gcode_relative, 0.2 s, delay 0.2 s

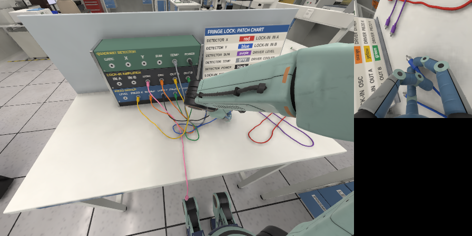R 431 -83 893, 27 -71 -65, -23 61 -76, 19, tips 0 29 108, 12 2 144, -12 2 144. Base. Head -9 49. Camera 97 198 1276, 65 -10 -75, -15 -99 0

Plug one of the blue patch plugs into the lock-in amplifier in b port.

G91 G1 X-31.6 Y26.9 Z13.5 A1.7 B1.5 C8.9 S3.9
